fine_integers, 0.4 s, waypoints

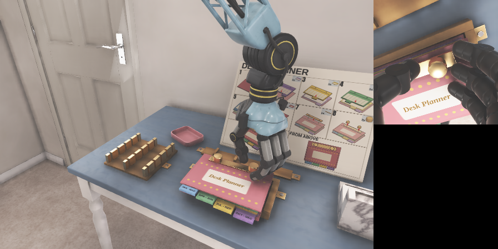R 787 -333 80, 0 0 -100, -27 -96 0, 39, tips 0 -32 176, 30 29 178, 0 30 178, -30 29 178. Base. Camera 293 -522 450, 68 57 -46, 63 -77 -2
78663,-33292,8020,-31103,4216,18,3915,0,-3249,17561,3034,2885,17784,0,2996,17803,-3035,2899,17809,0,0,0

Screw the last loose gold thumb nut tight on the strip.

78572,-33369,8146,-30183,-8512,-53,3891,0,-3276,17599,3034,2894,17793,0,3030,17785,-3034,2908,17830,24,-4,1
